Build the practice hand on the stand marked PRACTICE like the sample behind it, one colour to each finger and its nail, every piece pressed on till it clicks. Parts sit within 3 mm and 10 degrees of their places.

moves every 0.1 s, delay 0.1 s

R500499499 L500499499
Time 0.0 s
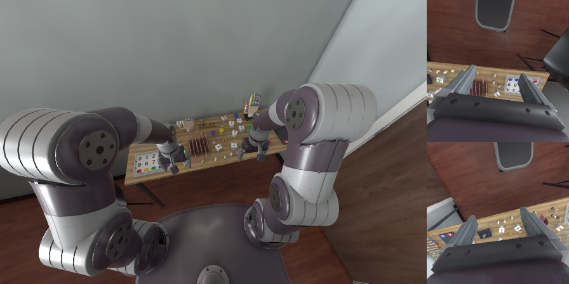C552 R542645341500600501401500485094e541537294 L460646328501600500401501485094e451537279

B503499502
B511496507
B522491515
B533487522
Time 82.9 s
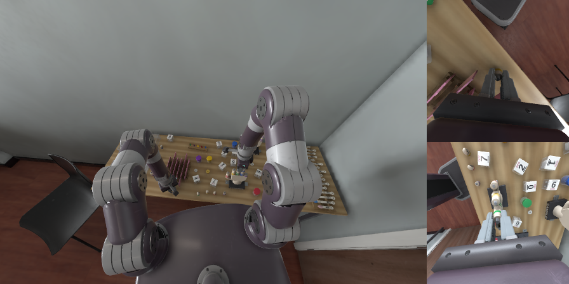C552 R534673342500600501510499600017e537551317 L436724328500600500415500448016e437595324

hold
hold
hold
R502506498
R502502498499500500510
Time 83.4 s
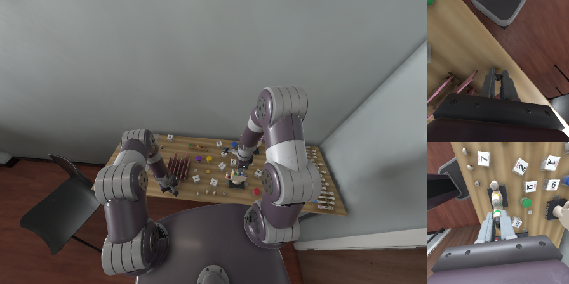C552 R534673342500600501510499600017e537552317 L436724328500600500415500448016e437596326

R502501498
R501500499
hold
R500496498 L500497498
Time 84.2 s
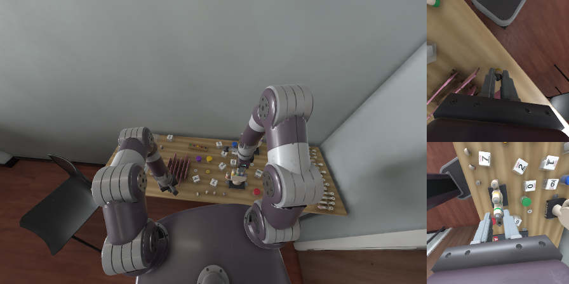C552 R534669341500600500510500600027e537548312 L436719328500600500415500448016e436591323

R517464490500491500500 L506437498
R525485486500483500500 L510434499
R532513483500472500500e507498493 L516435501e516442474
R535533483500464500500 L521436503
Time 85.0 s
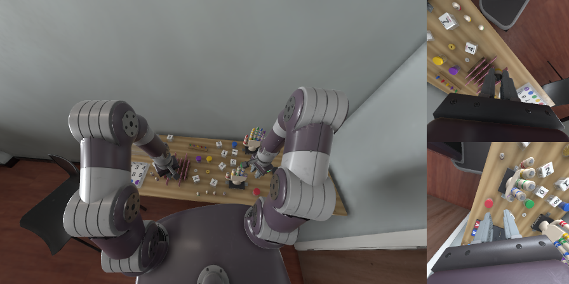C552 R556674331499600500438499579027e553553313 L451667330499600501413500450016e451545296

R529533497501470500500 L549467505499534500500
R524518502501481500500 L551475506499541499500
R514507502500491499500 L552483506499544499500
R505502500500497499500 L551489505499545499500
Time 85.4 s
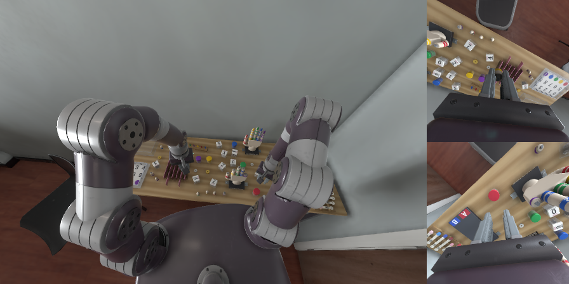C552 R567686331499600500414499551027e562561318 L471654333499600500400499498016e459542290

R500500499 L551495505500546499500
L552500505500547499500
L552505505500547499500
L552509506500546499500
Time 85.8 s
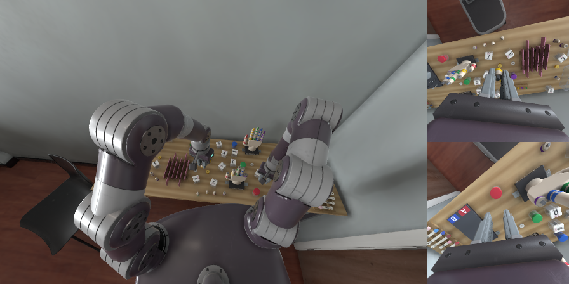C552 R568686331500600500413500550027e563561318 L492653335499600500420499560016e470546293

L551513506500546499500
L550517506500545499500
L549521507500543499500
L545524507500539499500
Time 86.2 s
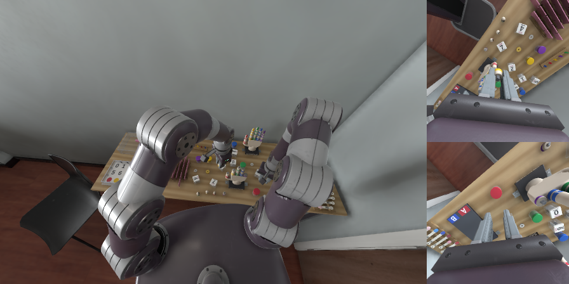C552 R568686331500600500413500550027e562561318 L513659338499600500472500596016e482555298

L535521507500530499500
L523516505501520499500
L511509502501510499500
hold
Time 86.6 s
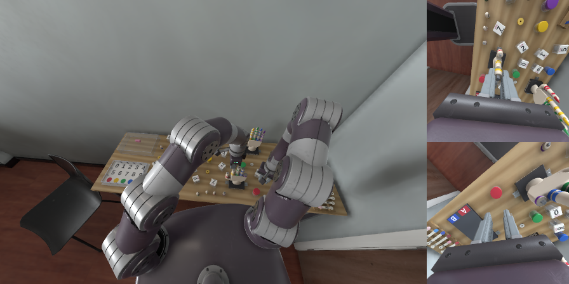C552 R567686331500600500413500550027e562561318 L526667340500600500509500600016e490563301

L500500499500501500500
L499499499
hold
hold
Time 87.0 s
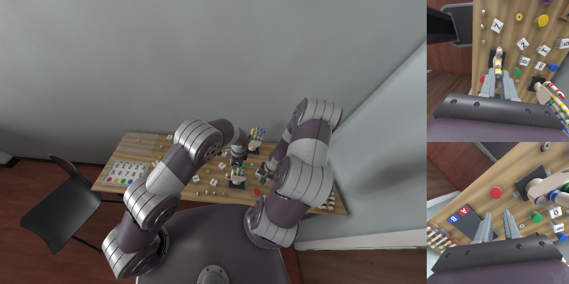C552 R568686331500600500413500550027e562561318 L526668340500600500511500599016e490564302

hold
R498499499
L498499499
R498499499
hold
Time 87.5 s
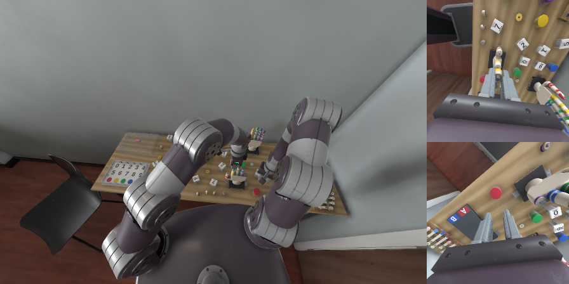C552 R567686331500600500413500550027e562561318 L526668340500600500511500599016e490564302

hold
hold
L503506499
L507513499500499500500
L506518499
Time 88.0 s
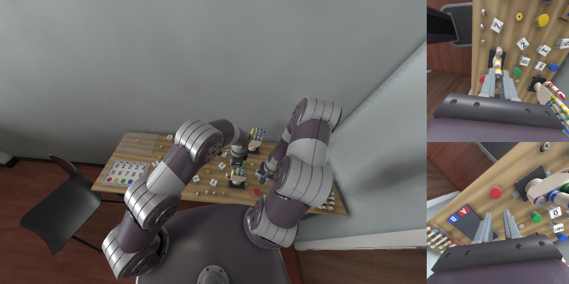C552 R567686331500600500413500550027e562561319 L528670340499600499510501600016e492566303

L502518499
L499516499501500499500
L499512499
L499507499
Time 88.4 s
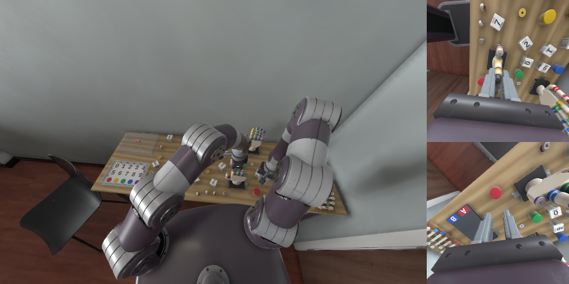C552 R567686331500600500413500550027e562561318 L528677340500600500510500600016e493570304

hold
hold
L500504499
L500507499
L500509499
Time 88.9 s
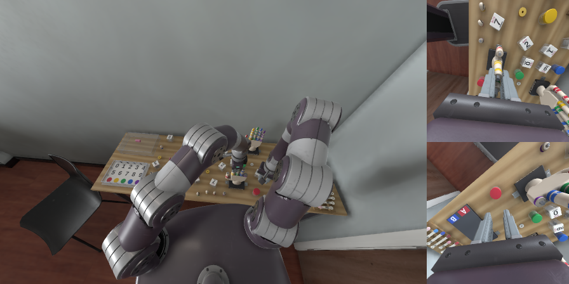C552 R567686331500600500413500550027e562561319 L528678341500600500510500600016e494571305

L500509499
L500510499
hold
hold
L500506499
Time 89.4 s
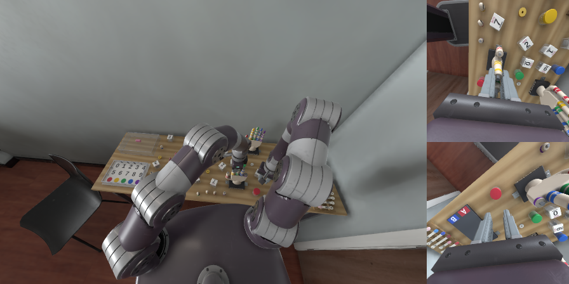C552 R568686331500600500413500550027e563562319 L529678341500600500510500600016e494571305

L500503499500500500510
L500502499
hold
L499498498500500499500
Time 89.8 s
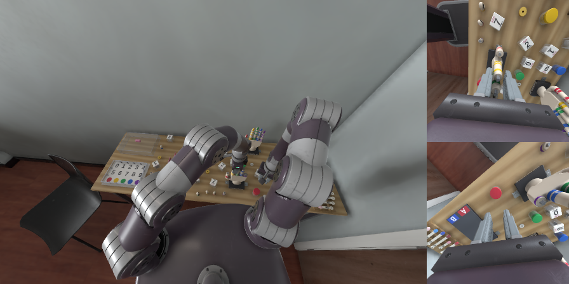C552 R567686331500600500413500550027e562561318 L528679340499600500510500600026e494571304

L498496498
L498486499
L499473499
L499456499
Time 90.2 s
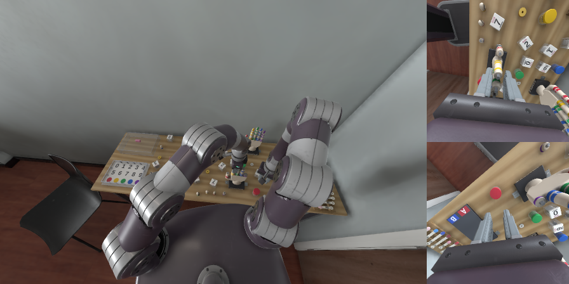C552 R567686331500600500413500550027e562561318 L528674340500600500510500600026e492568303

L498445498500499500500
L493448497500496500500
L486461494500491501500
L470481490499479501500
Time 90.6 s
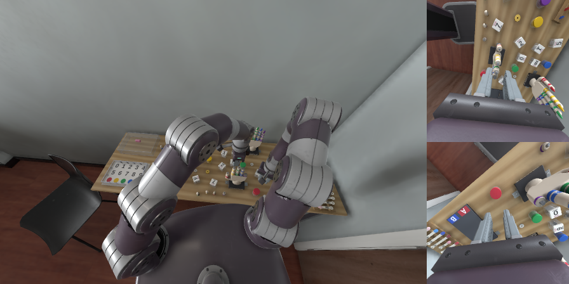C552 R567686331500600500413500550027e562561319 L526654340501600501504499600026e486556297

L454496485499466500500
L445505482500457500500
R497498499 L443507480500454500500
R488497497500496500500 L443508480500452500500
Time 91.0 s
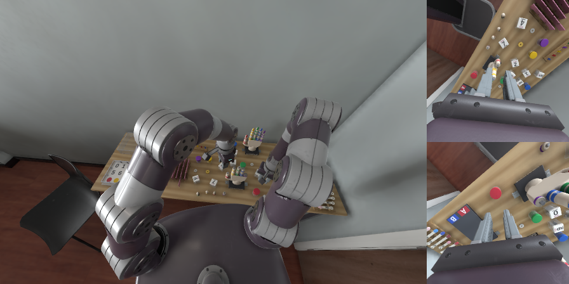C552 R567686331500600500413500550027e562561318 L506654334501600501450500587026e475548292

R475495495500492500500 L445509480499451500500
R458488491501486500500e465488491 L446510481499450500500
R444481488501480500500e453483481 L447511481499450501500e479492496
R434482487500475500500e447484480 L448511480500449501500e481493498
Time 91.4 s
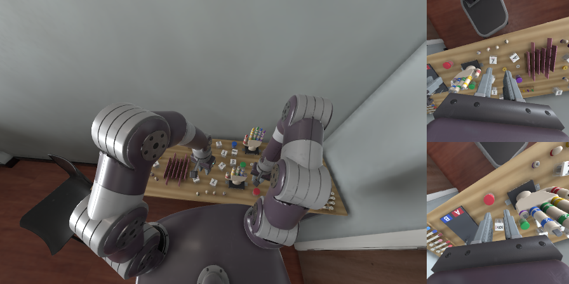C552 R551681328500600500406500533027e549556315 L484658327501600500406501534026e464543289

R430488488500473500500e446490487 L450511480500449501500e481494500
R430502490500472500500e446503492 L451513481500449500500e480499500
R431513493500472501500e447514496 L452512481500449500500e479500501
R433524496499471501500e446524502 L453512481500448501500e478501502
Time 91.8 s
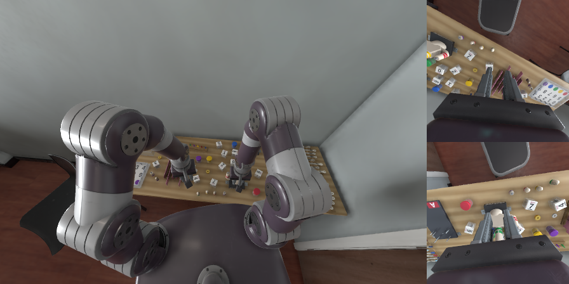C552 R523682325501600501400501494027e527557312 L464663319501600500407501463026e456542290

R435531497499471501500 L453513481500448501500e477502503
R438536499500472501500 L453514481500449500500
R440539499501473501500 L454514480499449500500
R440538499501476501500 L455514479499448501500
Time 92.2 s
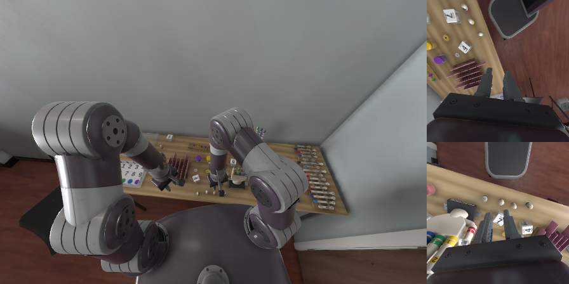C552 R497696324501600500410501455027e505571314 L445668312501600500456501410026e445543291

R442535498501480501500 L455515479500448501500
R453525497500487501500 L455516479500448501500
R466515496 L455517478500449501500
R482506497 L455518477500449501500
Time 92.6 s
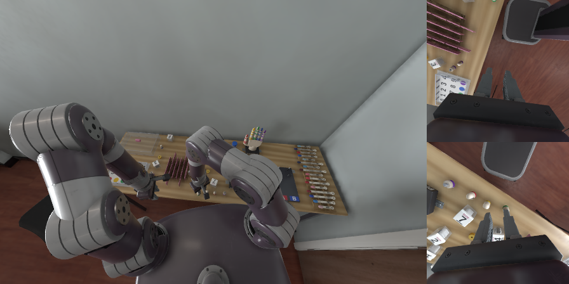C552 R478707323501600500421501439027e492583311 L426674304501600500528500404026e431547292

L456519476500449501500
L457521475500449501500
L457522474500449501500
L456523474500450501500
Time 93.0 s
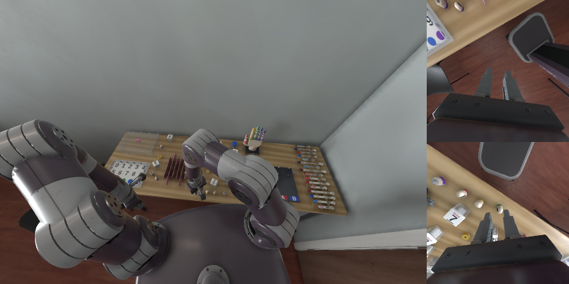C552 R476707323500600500421500439027e491584311 L410681296501600500579499439026e419553288

L456523473499450501500
L456523471499451501500
L455524470499452502500
L455522469499453502500e462523476
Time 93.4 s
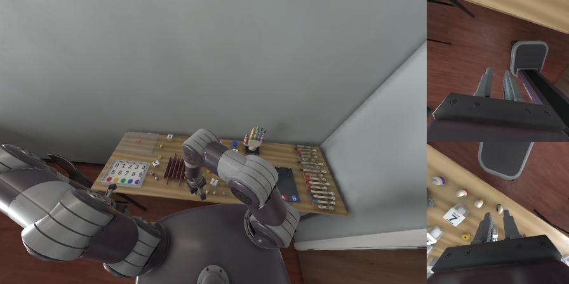C552 R476707323500600500421500439027e491584311 L389692283501600500599499514026e397564279

L457519470499457501500
L464513476499466501500
L475508482499477501500
L487503490499488501500
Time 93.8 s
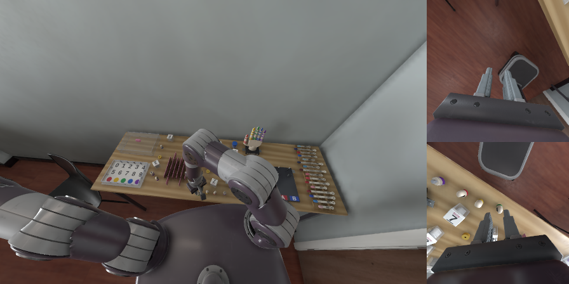C552 R477707323500600500421500439027e492584312 L374698274501600500581499559026e384570271

Le504504496
L501500499499499501500
Le507503499
Le508503499
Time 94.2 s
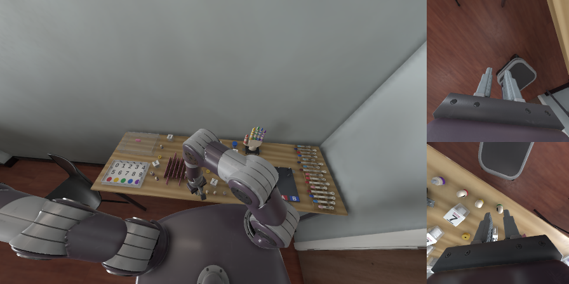C552 R476707323500600500421500439027e491584311 L372698273500600500578500562026e382570271

Le509502498
Le509502498
L502499500
R503500500 L504499501
